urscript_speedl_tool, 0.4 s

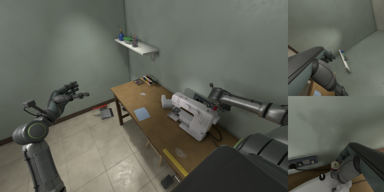R 536 617 660, 1 90 44, 100 0 -2, 10, tips 18 36 148, 19 75 149, 8 53 75, -12 51 66, -26 50 61. L -312 336 480, 70 -1 71, 71 -4 -70, 114, tips 18 13 147, 25 -124 148, 5 -124 149, -15 -125 145, -33 -123 122. Head -34 38. Camera 929, 0 62 79, 100 0 0

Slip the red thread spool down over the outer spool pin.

speedl(in_tool([-0.001, 0.001, 0.000, 0.00, 0.00, 0.00]), a=5) # right
rq_move(255) # right
set_thumb([-0.004, -0.030, 0.009]) # right
set_index([-0.004, 0.024, 0.009]) # right
set_middle([0.000, 0.000, 0.000]) # right
set_ring([0.000, 0.000, 0.000]) # right
set_little([0.000, 0.000, 0.000]) # right
speedl(in_tool([0.000, 0.000, 0.000, 0.00, 0.00, 0.00]), a=5) # left
rq_move(0) # left
set_thumb([0.000, 0.000, 0.000]) # left
set_index([0.000, 0.000, 0.000]) # left
set_middle([0.000, 0.000, 0.000]) # left
set_ring([0.000, 0.000, 0.000]) # left
set_little([0.000, 0.000, 0.000]) # left
set_head([0.00, 0.00])
